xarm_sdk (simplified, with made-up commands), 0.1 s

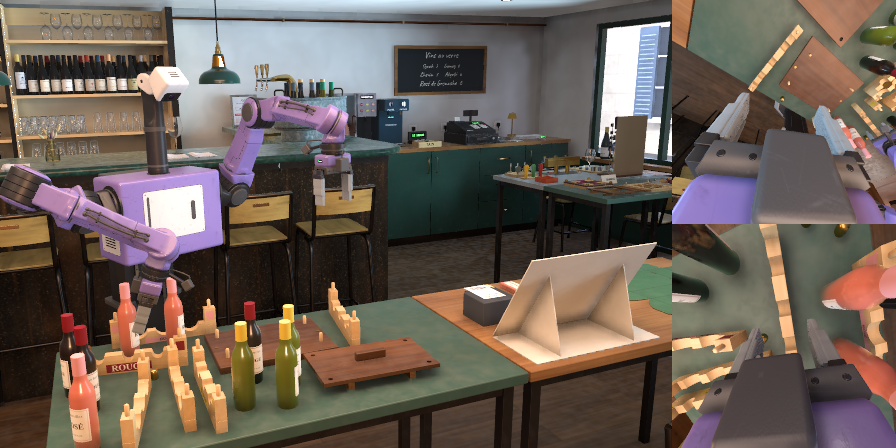R 345 -250 925, -18 -29 -94, -85 53 0, 64. L 555 242 1199, 0 0 -100, 0 -100 0, 94. Base. Camera 1741 -942 1507, -69 69 -22, 71 70 -2
right.set_servo_cartesian([344.8, -250.4, 925.1, -179.8, -20.0, -122.4])
right.set_gripper_position(579)
left.set_servo_cartesian([555.0, 241.8, 1199.4, 180.0, 0.0, 0.0])
left.set_gripper_position(850)
base.move(0.0, 0.0, 0.0)

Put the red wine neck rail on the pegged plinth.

right.set_servo_cartesian([344.8, -249.5, 885.1, -180.0, -19.8, -122.5])
left.set_servo_cartesian([555.3, 241.8, 1199.2, 180.0, 0.0, 0.0])
